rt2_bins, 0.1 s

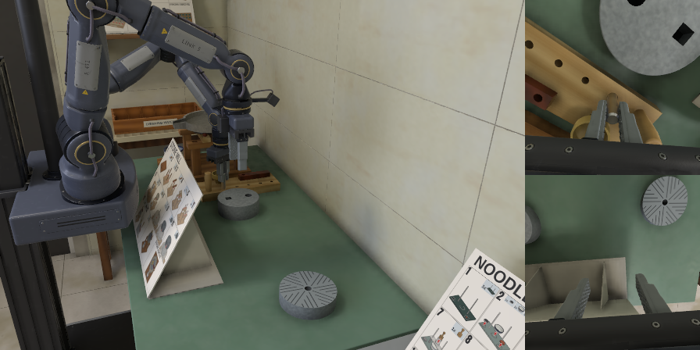R 403 -325 321, 0 0 -100, 0 -100 0, 60. L 482 117 74, 0 0 -100, -87 -49 0, 15. Base. Camera 114 -1280 726, 32 86 -41, 94 -34 1

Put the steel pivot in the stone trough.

0 128 128 128 128 128 128 115 128 130 144 128 128 135 255 128 128 128
